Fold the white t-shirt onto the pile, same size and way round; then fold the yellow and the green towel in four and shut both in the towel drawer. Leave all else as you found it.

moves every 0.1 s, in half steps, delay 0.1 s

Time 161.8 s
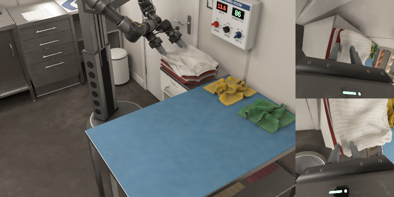C535 R516765760558578477543447427037e466700712 L555764783565568466537432437036e488719871

R491484507498500497503e477528506 L491486507499500498503
R484480512e465536510 L486480511499498498500
R481476515499498498503e456540509 L481476515498498497504
R478474514499498498500e452542510 L480474516
R479474512498500497504e455536510 L480474513499500498503
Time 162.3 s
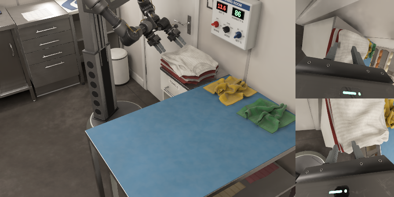C535 R513760763559577476543445428043e456709714 L552760786567566466537431438043e486718875

R481474508498500497500e461530505 L481474508499500498500
R484476502498500497500e469522499 L481476502
R485478497499500496500e474516495 L484478495498498497500
R484478492498498494503 L485478491496498495503
R484478490496498495500 L484480490498498494500e484512480
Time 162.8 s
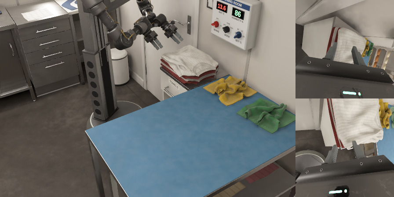C535 R509754764561576475542443429047e448714714 L548753787568565465536429439046e483719876

R482480486496498495500 L483480488498498494500e483514475
R481482485496498495500 L482480486496496495500e477516470
R480482485496498495504 L480482485498496497504
R479482483496498495500 L478482482498498497500
R477482480 L475482481498498497500
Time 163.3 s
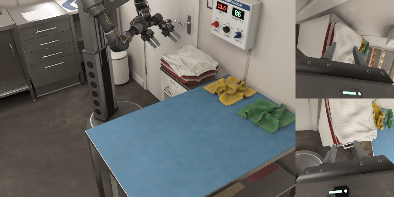C535 R503748761565572474541439432054e441718711 L542748783571561465534426442053e476723867

R476482478496498495500 L476482478496498495500
R476484478 L477482477496498495500
R485490487498500497500 L486490485
R495496494
hold
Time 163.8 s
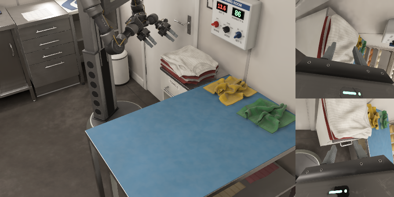C535 R498744756567569473539436433054e435720708 L537744778573558464533424444053e470726860

L501502502500498500500
hold
hold
hold
hold
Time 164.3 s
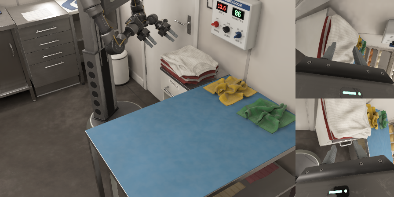C535 R498744756567569473539436434054e435720708 L537744779574558465533424444053e469726859

R506504475505502503500
R510506451511504507500
R513508439512506509500
R513508439512506509497
R516508442512506509500
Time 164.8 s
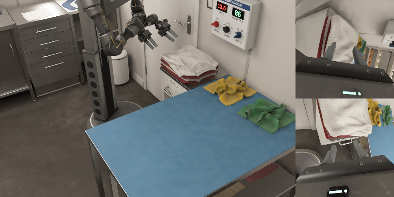C535 R500745748563573476540442429054e432720702 L537744779574558465533424444053e469726860

R517510446512508509500
R516512449510508510500
R515512448510506510500
R518512448511506507500
R519510450511506507497
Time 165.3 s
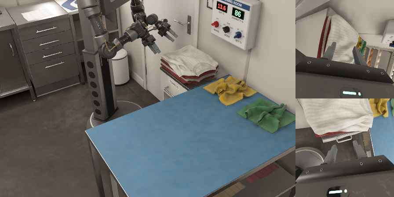C535 R505749732554582481540455420051e423722698 L537744779574558465533424444053e469726860

R520512451510506510500
R520512454510508510500
R521512456511508507500
R521512456511506507500
R523514454510502510500
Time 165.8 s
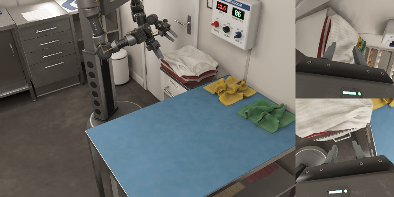C535 R510752719547587486538466414048e420725710 L537744779574558465533424444053e469726859

R524516456510498513497
R527518456508496514500
R531520458508496514500
R532520457510496513500
R530520457510496513500
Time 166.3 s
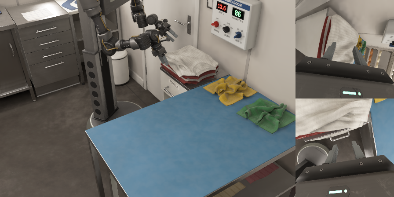C535 R518757708536593496543479412045e433722720 L537744779574558465533424444053e469726859

R528522458508496514500
R529522462508496514500e552472457
R525522467510496513500e547470453
R522522473510496513500
R517522479510496513500
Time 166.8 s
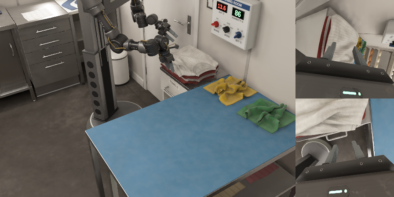C535 R525763698525597506549493413045e446715710 L537744779574558465533424444053e469726860

R515520486509496511500
R512520493505498506500
R510520497
R509520498
R507520499
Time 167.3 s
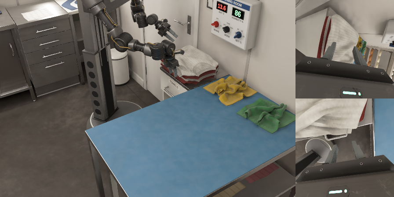C535 R529769695518598511551501414045e450711703 L537744779574558465533424444053e469726860

R507520499
R507520499
R506512501
hold
hold
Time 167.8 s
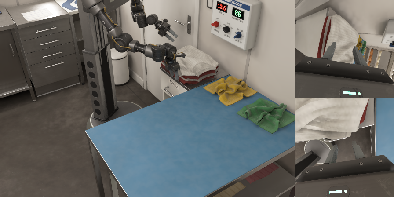C535 R530773695518598511550500414045e450710701 L537744779574558465533424444053e469726860

hold
hold
R501500502
R504500505
R506498508
R507498509
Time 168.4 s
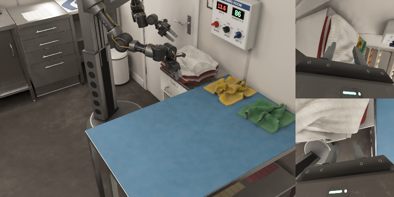C535 R531773696518598511551500414045e451710701 L537744779574558465533424444053e469726860

R507498509
R507498509
R507496509
R509496508498500501500
R509496508
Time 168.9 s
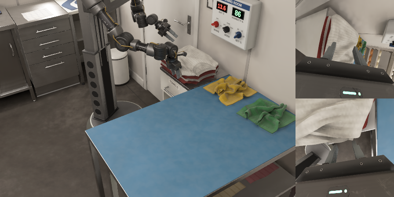C535 R533773698518598511550500414045e453709702 L537744779574558465533424444053e469726860

R508496507
R506494505
R507490502
R507490502500500500497
R508490504
